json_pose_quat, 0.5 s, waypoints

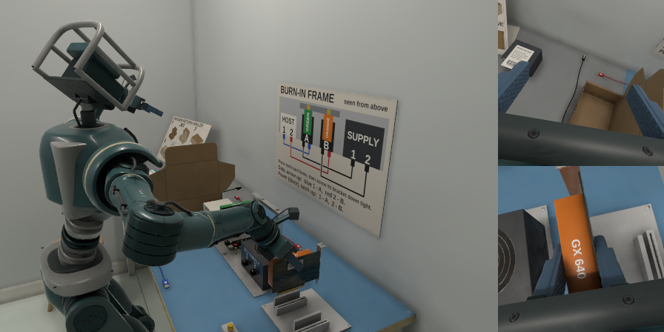R 394 -452 140, 62 -10 -77, -16 -99 0, 31. L 365 394 429, 86 2 -51, 3 -100 1, 110. Base. Camera -177 -1036 669, 56 77 -31, 81 -59 0
{"right": {"position": [0.394, -0.452, 0.140], "rotation": [0.028, 0.939, -0.076, 0.335], "gripper": 0.031}, "left": {"position": [0.365, 0.394, 0.429], "rotation": [0.005, -0.869, -0.017, -0.494], "gripper": 0.110}, "base": [0.000, 0.000, 0.000]}

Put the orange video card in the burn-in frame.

{"right": {"position": [0.416, -0.354, 0.228], "rotation": [0.028, 0.938, -0.075, 0.337], "gripper": 0.001}}
